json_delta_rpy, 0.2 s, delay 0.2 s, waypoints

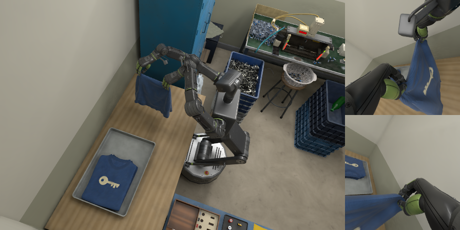R 657 4 1236, 26 27 -93, 65 66 37, 2, tips 17 43 122, 25 61 126, 4 58 127, -13 50 121, -28 52 110. L 449 48 1236, 12 7 -99, -83 -54 -14, 0, tips 17 -47 121, 19 -61 126, 4 -59 125, -13 -53 122, -27 -54 109. Base. Camera 244 1063 2490, 7 -53 -84, -96 -27 9

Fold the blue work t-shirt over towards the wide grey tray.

{"right": {"position": {"x": -0.9, "y": -0.8, "z": 0.6}, "grip": 0.00, "thumb": {"thumb_x": 2.3, "thumb_y": 26.6, "thumb_z": -13.5}, "index": {"index_x": -4.4, "index_y": -20.8, "index_z": -9.1}, "middle": {"middle_x": -0.2, "middle_y": -13.0, "middle_z": -6.1}, "ring": {"ring_x": 0.0, "ring_y": 0.8, "ring_z": 0.0}, "little": {"little_x": 0.1, "little_y": 0.9, "little_z": 0.0}}, "left": {"position": {"x": -0.9, "y": 0.4, "z": -0.8}, "rotation": {"roll": -0.1, "pitch": 0.0, "yaw": 0.7}, "thumb": {"thumb_x": 2.3, "thumb_y": -22.5, "thumb_z": -12.1}, "index": {"index_x": 0.6, "index_y": 19.4, "index_z": -7.6}, "middle": {"middle_x": 0.6, "middle_y": 9.0, "middle_z": -4.4}, "ring": {"ring_x": 0.1, "ring_y": 0.6, "ring_z": -0.2}, "little": {"little_x": 0.1, "little_y": 0.0, "little_z": 0.0}}, "base": {"forward": 0.1, "left": 0.1, "turn_left": 0.0}}
